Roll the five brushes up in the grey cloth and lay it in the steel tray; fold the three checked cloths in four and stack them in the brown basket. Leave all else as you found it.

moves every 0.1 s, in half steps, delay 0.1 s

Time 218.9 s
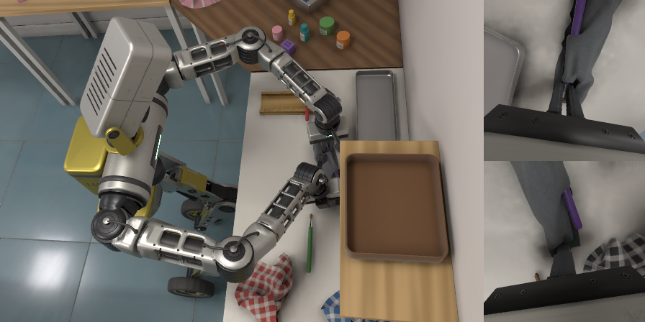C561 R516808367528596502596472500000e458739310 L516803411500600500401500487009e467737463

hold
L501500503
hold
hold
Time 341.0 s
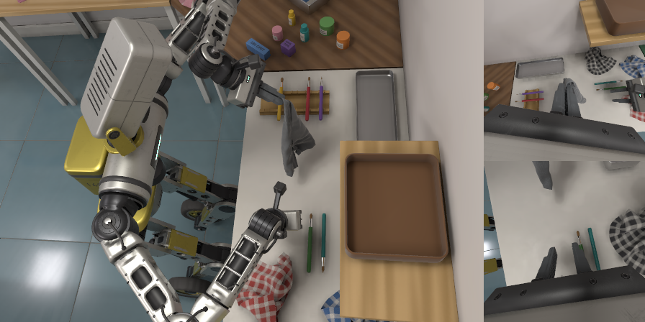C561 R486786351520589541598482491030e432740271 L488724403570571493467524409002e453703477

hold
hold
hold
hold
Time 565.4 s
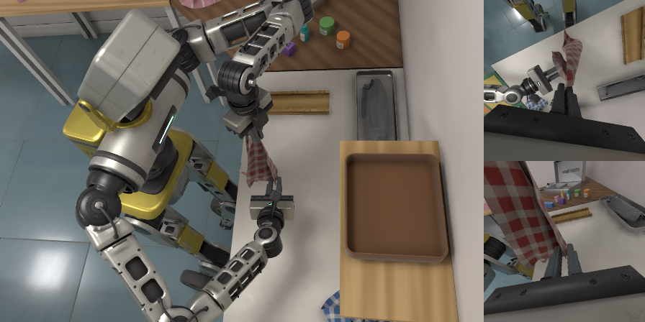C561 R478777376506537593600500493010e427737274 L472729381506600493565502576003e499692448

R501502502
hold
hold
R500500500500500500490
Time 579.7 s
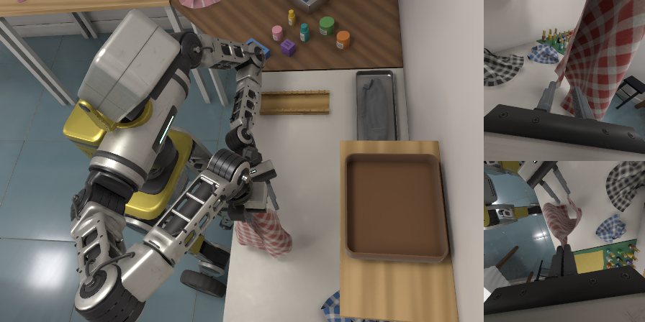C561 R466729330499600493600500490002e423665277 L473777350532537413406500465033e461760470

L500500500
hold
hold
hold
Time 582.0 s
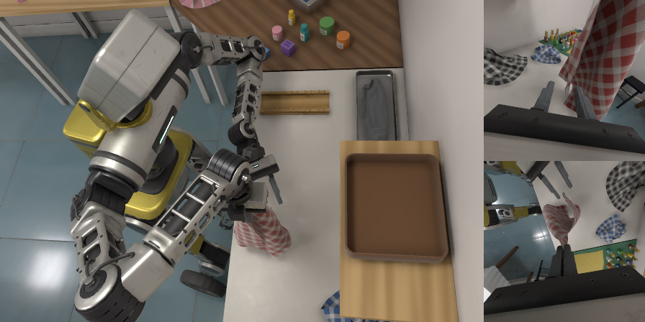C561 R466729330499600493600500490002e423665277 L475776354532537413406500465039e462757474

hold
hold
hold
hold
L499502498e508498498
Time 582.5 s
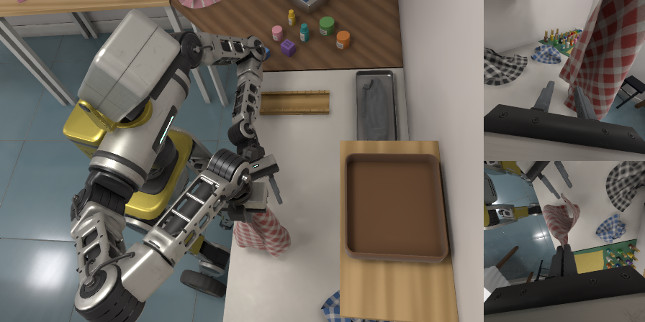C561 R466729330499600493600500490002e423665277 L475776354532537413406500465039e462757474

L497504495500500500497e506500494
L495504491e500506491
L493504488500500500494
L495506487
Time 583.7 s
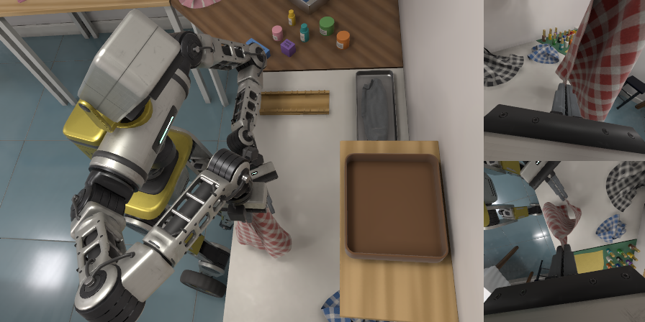C561 R466729330499600493600500490002e423665277 L474778349532537413406500465002e462760469

hold
hold
hold
hold
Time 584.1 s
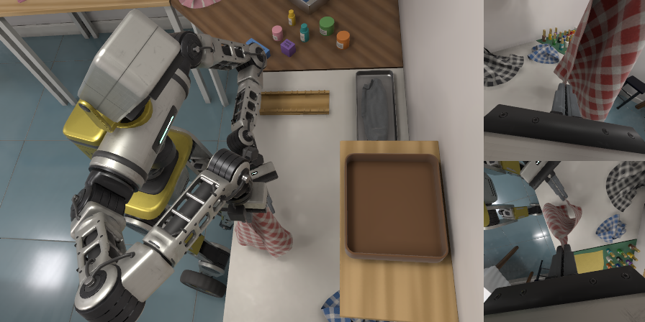C561 R466729330499600493600500490002e423665277 L474778349532537413406500465002e462760469

hold
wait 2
L498498501503502501500
R499502498502500499500 L499498503505504502500
R499504498 L500496504507504501500
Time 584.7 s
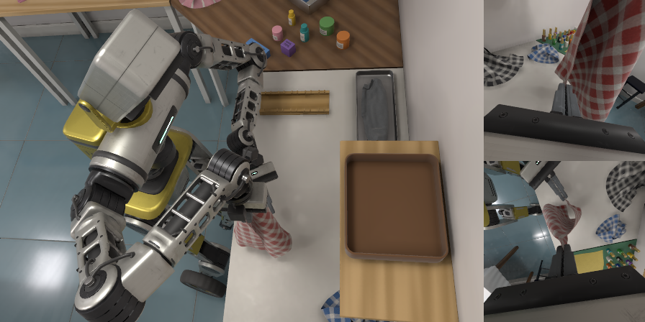C561 R466729330499600493600500490002e423665277 L474778350532538413406500465002e463760469

R498504496503500501500 L500494504510506502500
R499506494503500501500 L501494506514508504500
R499508494503500501500 L500492509518510504500
R497508495504500500500 L499488512522512502500
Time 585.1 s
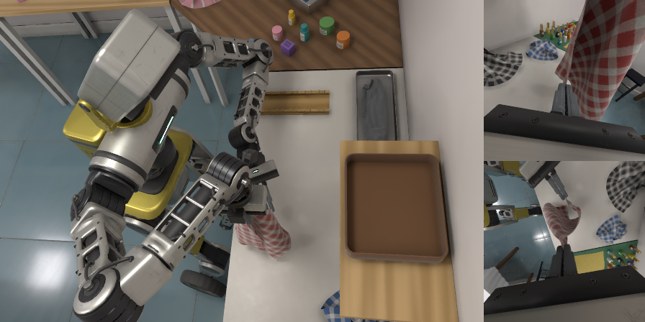C561 R466730329499600495600500490002e423666275 L474777351527545415405501470002e469756469

R498510492 L500488513524514503500
R497512490504500498500 L500488513527516504500
R497512490506500499500 L499486516528516506500
R497510490 L500484518530516505500
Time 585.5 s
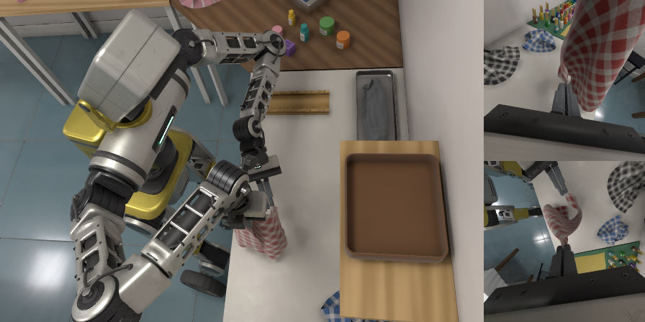C561 R465732327500600497600500490002e421669273 L474775353518560422402503480002e479746467

R497512490504500500500 L499484519530516505500
R495512491506500499500 L497480520530516505500
R494512492 L495476521528516506500
R494514494504500500500 L493472522528514506500
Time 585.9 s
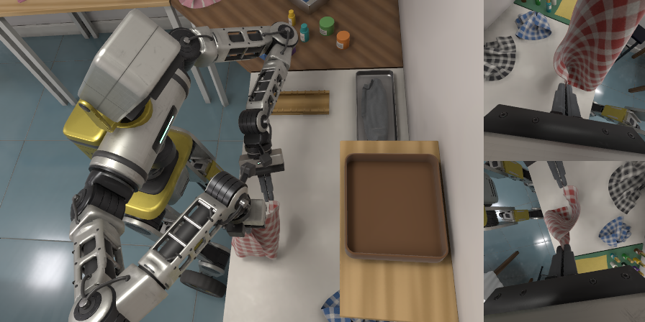C561 R465735325500600502600500491002e418672269 L474771358507576436400503492002e488736463

R495514496506500499500 L492468523529512503500
R493514495506500499500 L488464524528510501500
R491514496504500500500 L484460525528508501500
R490514498504500500500e487506493 L483456527528508501500e522450461
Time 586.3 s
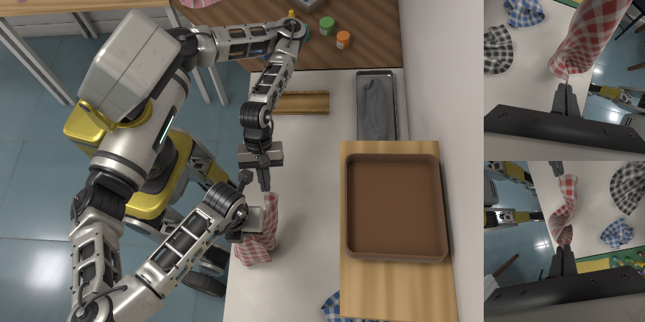C561 R463738324501600506600500491002e416675267 L472764363500588453400501501002e494727457

R491514500504500500500 L483454527527506499500e522446461
R491514500504500500500 L483454527525506500500
R491514500504500500500 L482456525522506500500
R491512500504500500500 L484460522520504499500
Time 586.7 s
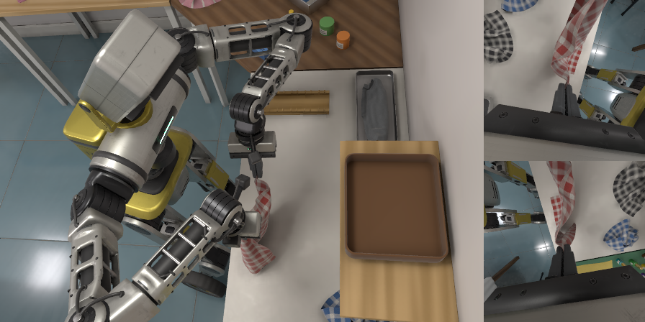C561 R461741324501600509600500491002e413677265 L468754369498596471400500507002e499716449

R493510499504502500500 L487466518518502500500
R495508498 L490472515513502500500
R496506500502500499500 L492478511511502499500
R498504501 L495486507509502500500
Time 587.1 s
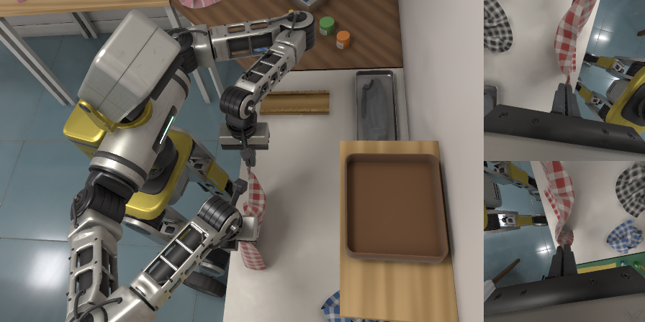C561 R460743323501599512600500490002e412679264 L465746373499599484400500509002e501709443

L496490505
R500502500
hold
hold
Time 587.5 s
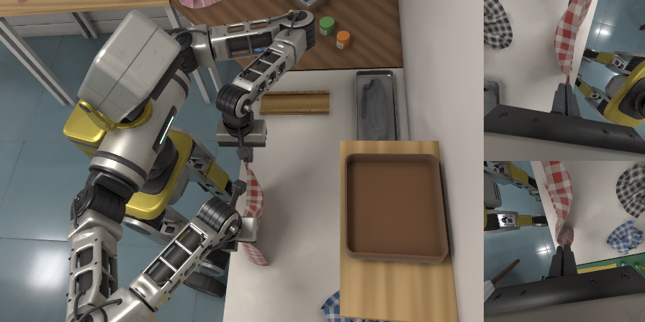C561 R459744324501599512600500490002e411679263 L464744374499599488400500510002e501707441

hold
hold
hold
hold
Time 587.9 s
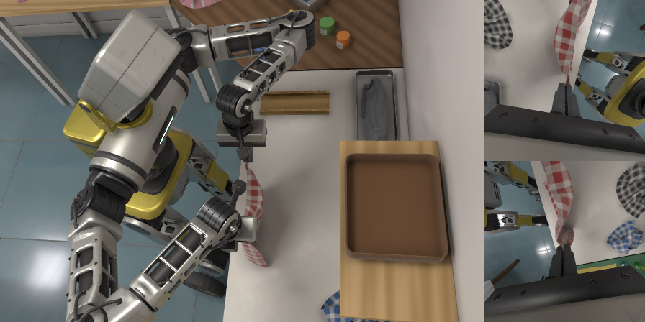C561 R459744324501599512600500490002e411679263 L464744374499599487400500510002e501707441

hold
hold
hold
hold
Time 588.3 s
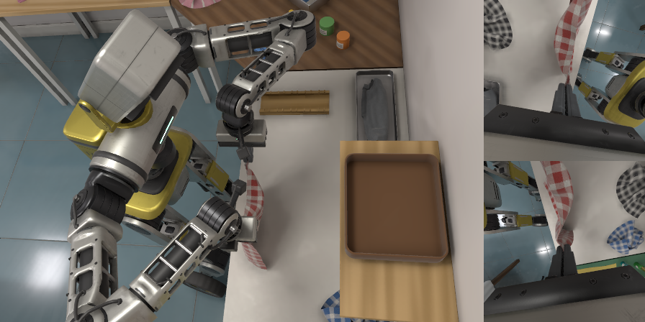C561 R459744324501599512600500490002e411679263 L464744374499599487400500510002e501707441

hold
hold
hold
R497498499 L498498501502502499500
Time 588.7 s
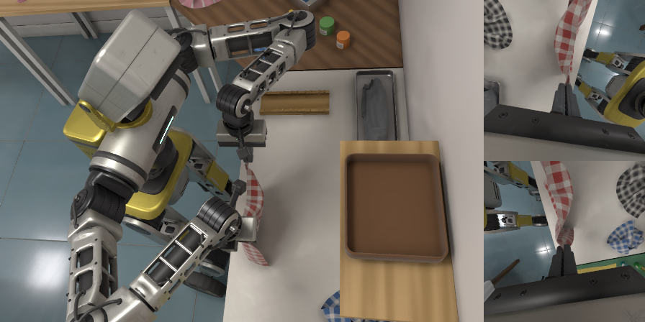C561 R459744324501599512600500490002e411679263 L464744374499599487400500510002e501707442

R496496497 L497496504
R494492494 L496494505503500501500
R493490495498500501500 L495492507
R490488494496500500500 L491488509502500499500
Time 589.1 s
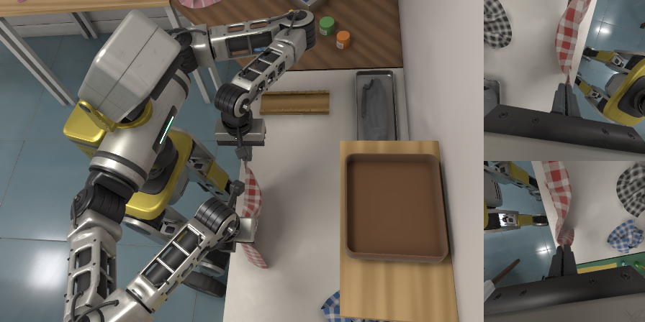C561 R458743323501599512600500490002e410679263 L463743375498599489400500510002e501706441

R486486491496500500500 L490486512504500498500
R485484490 L490484512504500500500
R488486490496500502500 L489486510504502500500
R489488492 L491488509504502500500
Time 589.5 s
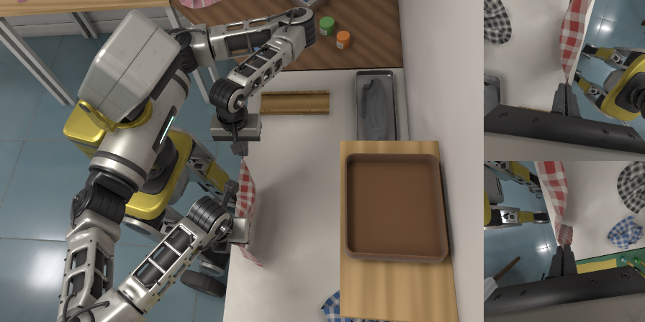C561 R456740321501600510600500490002e407679262 L461740378499600491400500510002e501703440

R490490494 L491490509e498476501
R493492495498500501500 L494492506e497470506
R496494497 L496496502502500499500e500480504
L499498503e500492500
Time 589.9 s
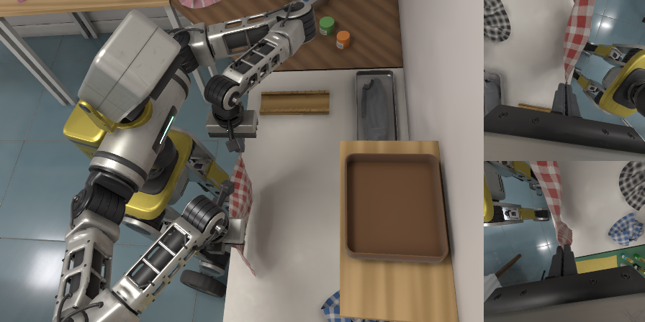C561 R454738320500600508600501490002e405678262 L460738379499600493401500510002e501699441

Le501498502
L500500500
hold
hold
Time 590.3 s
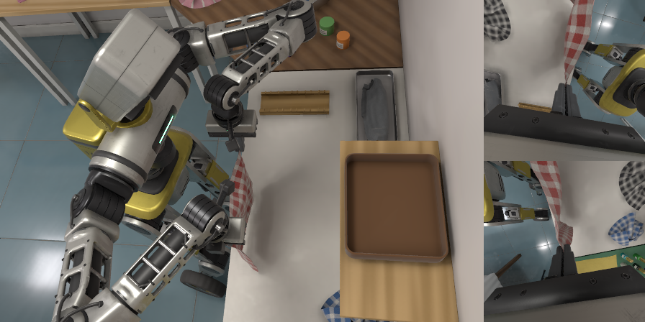C561 R454737320500600508600501490002e405678262 L460738379500600494401500510002e501698440

hold
hold
hold
hold
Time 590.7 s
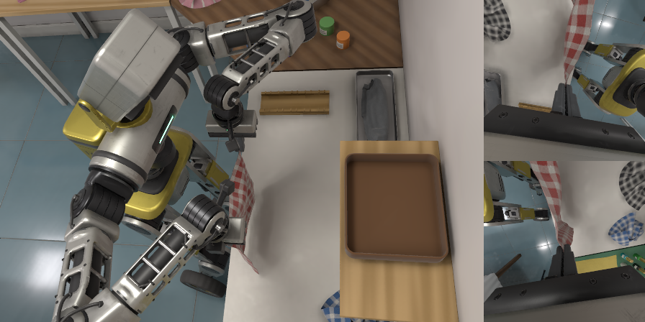C561 R454737320500600508600501490002e405678262 L460737379500600494401500510002e501698440

hold
hold
hold
hold
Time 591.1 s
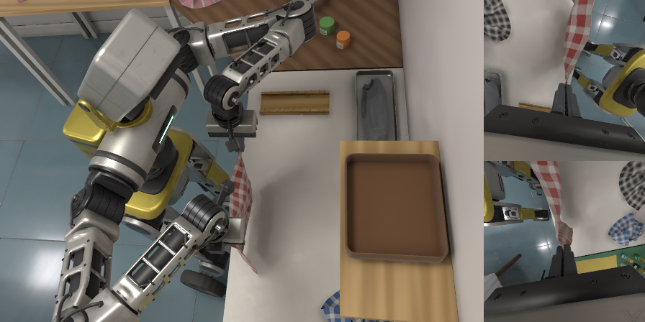C561 R454737320500600508600501490002e405678262 L460737379500600494401500510002e501698440

hold
hold
hold
hold
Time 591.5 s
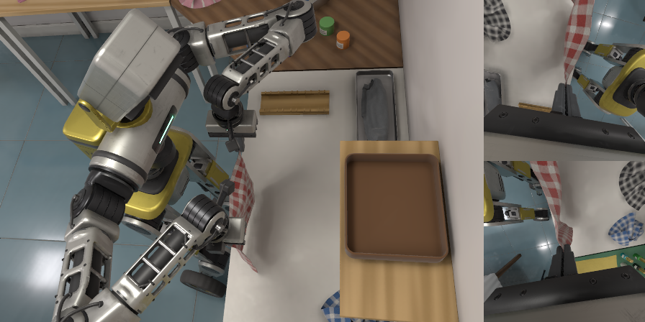C561 R454737320500600508600501490002e405678262 L460738379500600494401500510002e501698440

hold
hold
hold
hold
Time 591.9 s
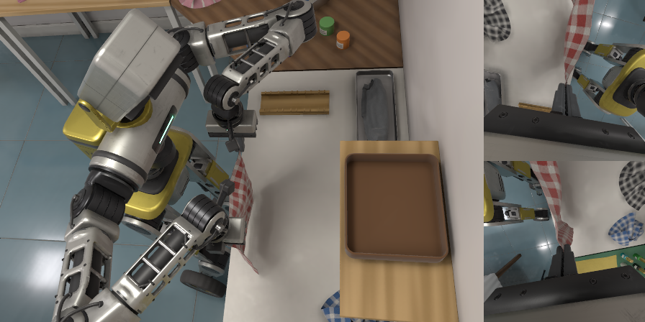C561 R454737320500600508600501490002e405678262 L460737379500600494401500510002e501698440

hold
hold
hold
hold
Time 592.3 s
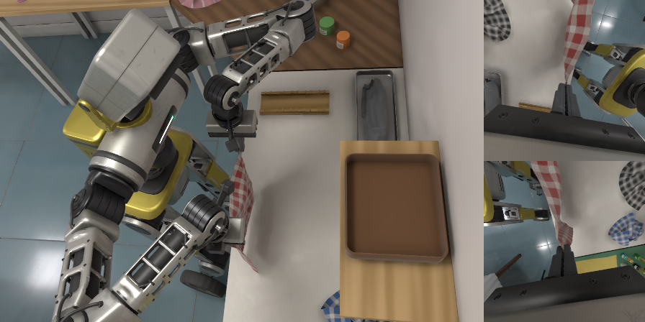C561 R454737320500600508600501490002e405678262 L460737379500600494401500510002e501698440

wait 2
R502500499499500498500 L503500501
R506500499 L506500499
R511500499 L511500499499500498500
R514500497501500497500 L513502500
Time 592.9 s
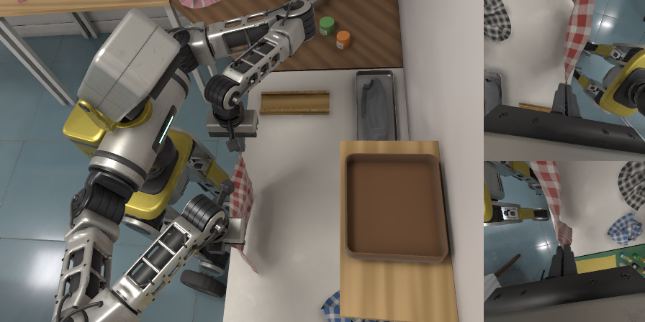C561 R454737320501600507600500490002e406678262 L460737379500600494401500510002e501698441

R519502497500500496500 L518502500499500498500
R523502497500500496500 L524502499500500496500
R528502497500500496500 L529502498499500494500
R531502495499500494500e511492508 L530502498499500494500
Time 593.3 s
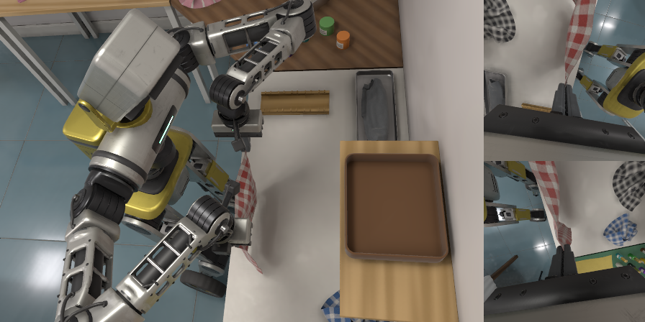C561 R459738319503600507600497491002e408678263 L465738379502600493401503510002e501699443

R534502496498500492500 L535500497499500494500
R538500496498500492500 L539500497499500494500
R543502495499500494500 L544502497498500492500
R546502494500502491500 L546504496500500491500
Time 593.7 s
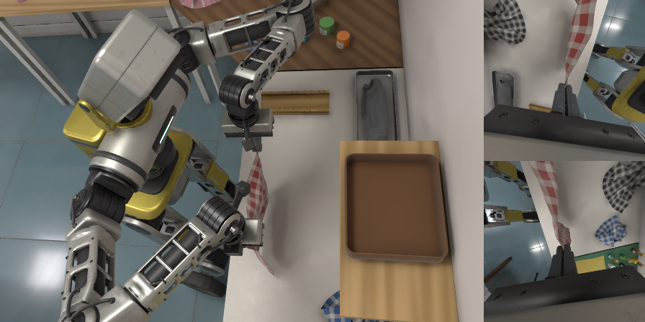C561 R466738318508599506599493491002e410677264 L472738379506600492401507510002e500699446

R548502493500502491500 L546502496500500491500
R545502492500500491500 L546502496498500492500
R545502495498500492500 L544502497498500492500
R541502496498500492500 L542502498499500494500
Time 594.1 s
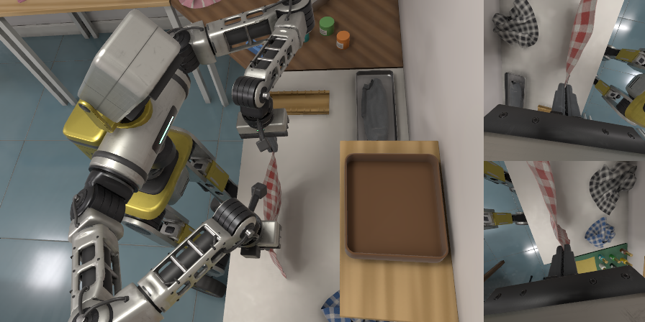C561 R476738317513599506599487490002e415677265 L482739378512599492401513510002e500700448

R536502495498500492500e515498508 L538502498499500494500
R533500494499500494500e511494508 L533502498499500494500
R529500496499500494500 L529500498499500494500
R524500499499500494500 L524500499500500496500
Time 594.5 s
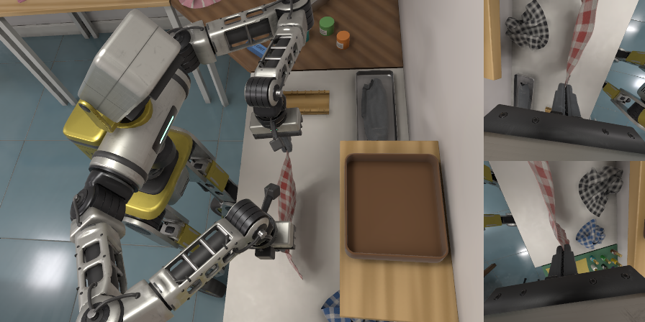C561 R485739315519598505598482490002e419677268 L491739377517598491402518509002e499701451

R519500497 L520500499500500496500
R514500497501500497500 L515502499
R512502498501500497500 L511502499
R509500500 L508500498499500498500
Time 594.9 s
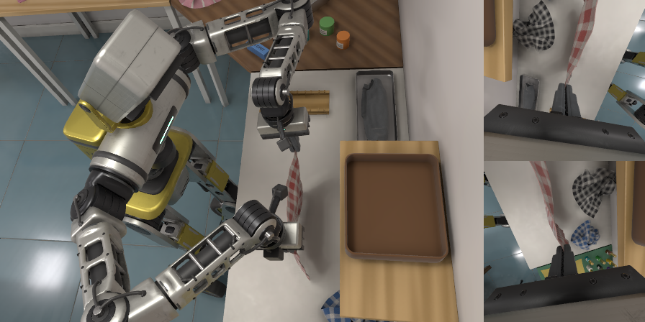C561 R489739315521598505597479490002e421678268 L495739377519598491402520509002e499701451

hold
R500500500
hold
hold
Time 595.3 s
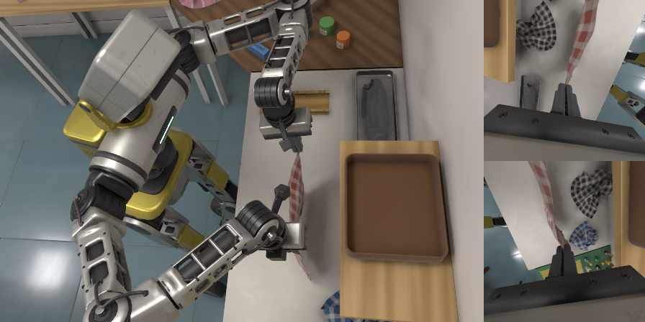C561 R490739315522597505597479490002e421678268 L496739377520598491403521509002e499701451

hold
hold
hold
hold
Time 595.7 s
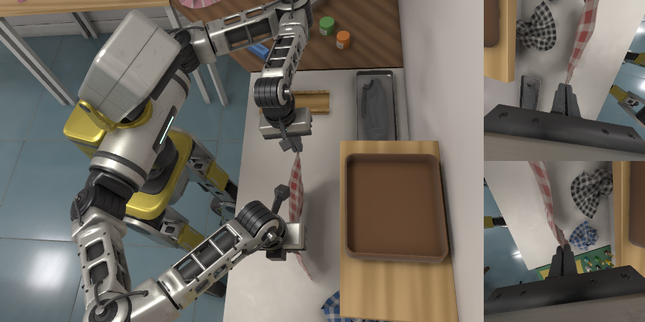C561 R490739315522597505597479490002e421678268 L496739377520598491403520509002e499701451

hold
hold
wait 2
R504500500499500498500 L504500500501500497500e500494500
R509500500500500496500 L509502500500500496500e499492503
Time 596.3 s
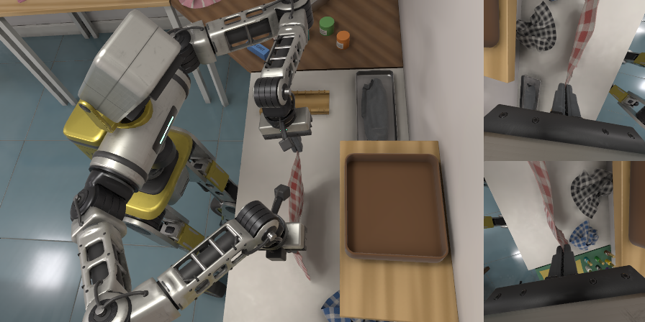C561 R490739315522597505597479490002e421678268 L496739377520598491403521509002e499701451

R515504499499500494500 L515502499499500494500
R521504498500500491500 L522504500500500491500
R528504497499500489500 L529504498501500488500
R529506496498500488500 L529504498500500487500
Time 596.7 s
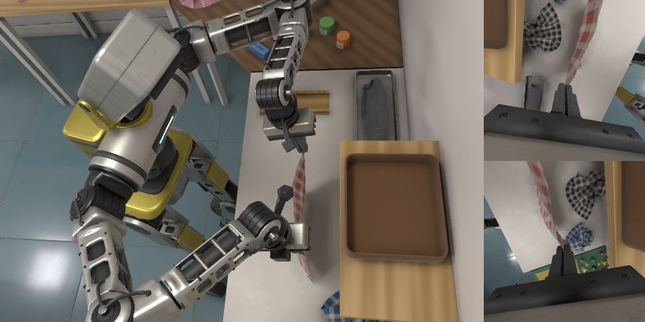C561 R494740314528596504596473491002e422678269 L501740377526596491404527509002e499700452

R527506495499500489500 L526504498499500489500
R521504498500500491500 L521504498500500491500
R515504499499500494500 L515504499499500494500
R506508499500500496500 L506506499
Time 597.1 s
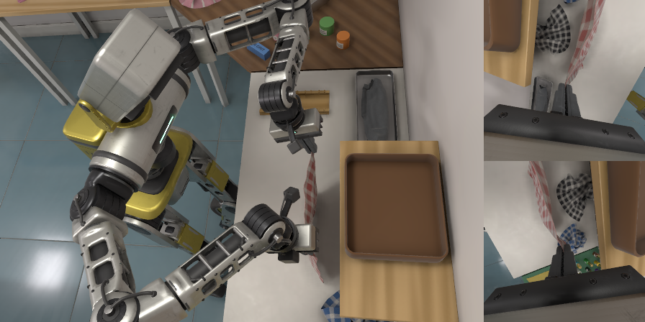C561 R499741314534594504594467491002e423679269 L505741376532594490406533509002e499701452

R494512501 L494510501
R483516502501500502500 L483516502
R474520502 L472522503501500502500
R465526503500500504500e484502491 L464526505500500504500
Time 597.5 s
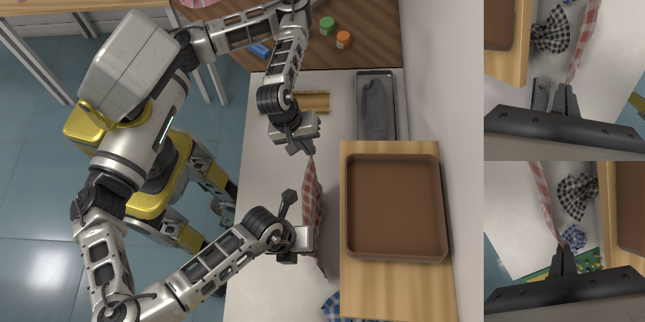C561 R497744314534594504594467491002e423680268 L503744377533594490406533509002e499702452

R457532505501500506500e485502492 L457532505501500506500
R453536505501500506500 L453538505501500506500
R450542504499500507500 L450542504501500506500
R448546505500500509500 L448544505502500508500
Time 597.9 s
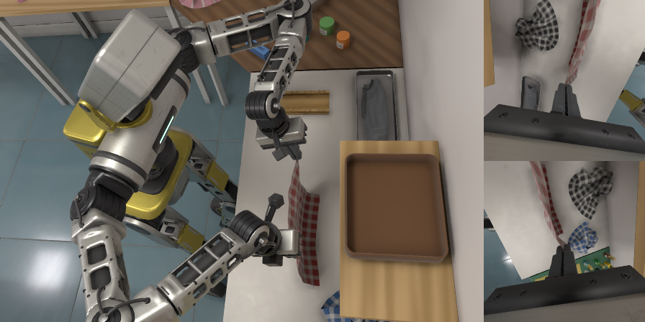C561 R488751315530595504595470491002e419682266 L493751378529595490405529509002e499706451

R446546506500500509500 L448546505500500509500
R446546506502500508500 L448546505500502509500
R446548506502500508500 L446546506500502509500
R448548505500500509500 L446548506500500509500
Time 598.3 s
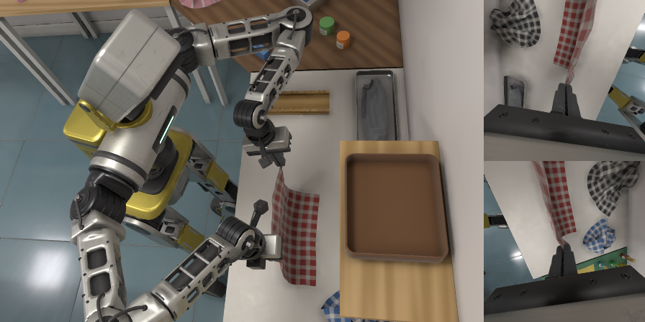C561 R476761316524597505597477491002e416686263 L482761379522597491403523510002e499712450

R448548505500500509500e495516496 L449548506502500508500
R451546506500500509500e494514494 L451546506502500508500
R454542504502500508500 L454542504500500509500e496526488
R461536503501500506500e491526491 L461536503499500507500e497522490
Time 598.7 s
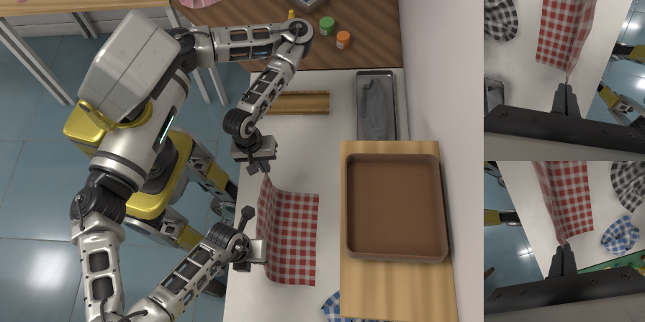C561 R464773317517598505598483490002e414691261 L470773380515598492402516510002e499720446

R471526504500500504500e494526494 L472526503500500504500
R483516502500500504500e494522494 L481516503
R494506501 L492508502501500502500
R497502499
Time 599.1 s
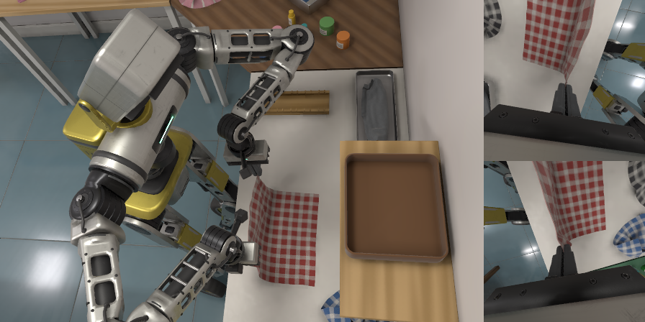C561 R460777318514599505599486490002e413695260 L465777380514599492401514510002e498723445

hold
hold
hold
hold
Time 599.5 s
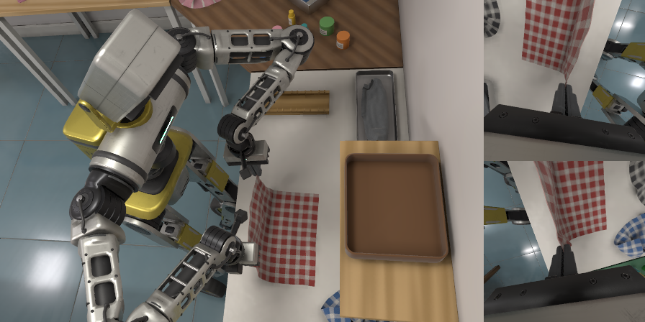C561 R459777318514599505599486490002e413695260 L465777380513599492401514510002e498723445

hold
R496502500500500504500 L493500499500500504500
R487504500499500507500 L486502499502500508500
R478506500500500513500 L477506499503500514500
R469506501501500520500 L470508498503500519500
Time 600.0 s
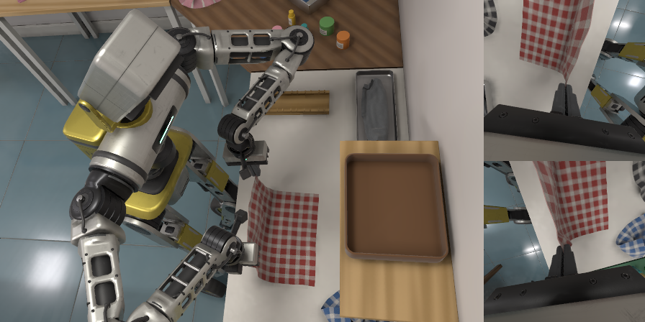C561 R458777318512599505599489490002e413695260 L464777380510599493401511509002e498723444

R464508501500500522500 L466508500502500521500
R466508500500500522500 L466506500502500521500
R478506498500500518500 L478506498503500519500
R494504497500500513500 L493504495503500514500
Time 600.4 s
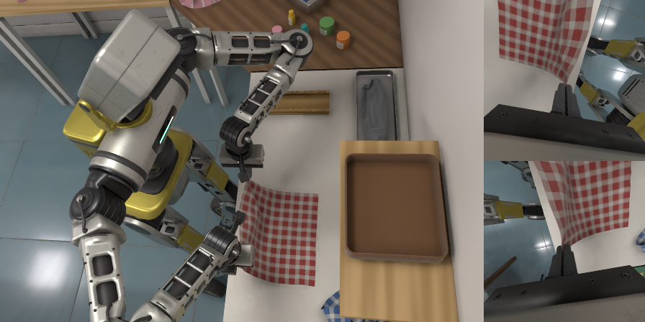C561 R451779318497600506599504490002e414696260 L457779380496600495401496509002e497726444

R511504494500500509500 L511504494
R528506492 L527506495499500503500
R537510492 L537510492499500503500
R539514493501500502500 L541516492
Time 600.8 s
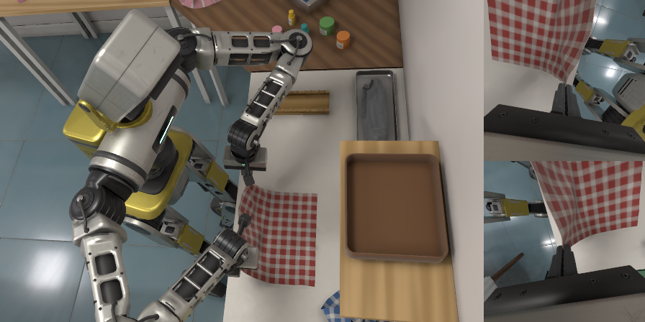C561 R453780316490599506599511490002e417696261 L459780379489599496401490510002e497727446

R542520494e533502514 L541520492501500502500
R544522493501500502500 L542522494499500503500
R539522493499500503500 L542522494499500503500
R537520494 L537520494
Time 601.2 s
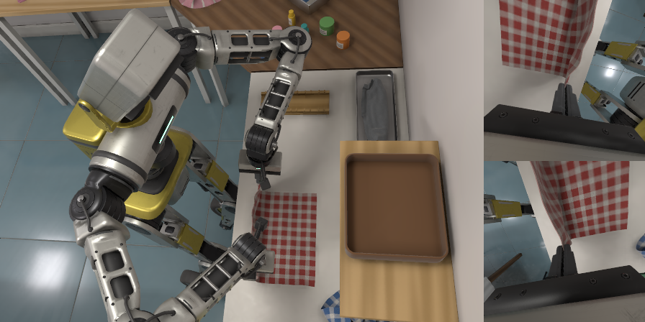C561 R462784315488599507599512491002e424697264 L468784377487599496401487510002e496727448

R528516494501500502500 L528516494501500502500
R518510495 L518510495
R508504498 L508504498
R503502501
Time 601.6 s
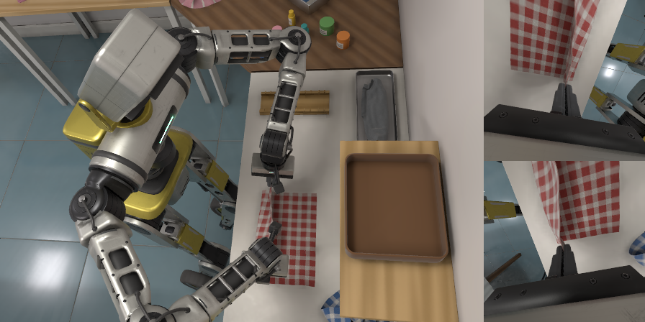C561 R468787314487599507599514491002e428699267 L474787376486599496401486509002e496728449

hold
hold
R505502497 L504502500
R512504498 L512506498
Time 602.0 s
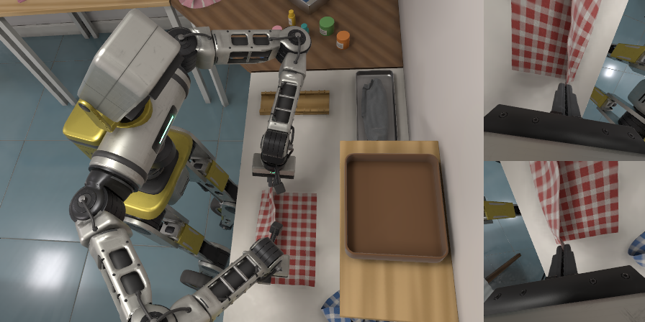C561 R469788314487599507599513491002e429700267 L475787376486599496401486510002e496728449

R521510498499500498500 L522510495499500498500
R531514495498500496500 L531514495498500496500
R535514493500500496500 L534516496500500496500
R537516494500500496500 L537516494500500496500
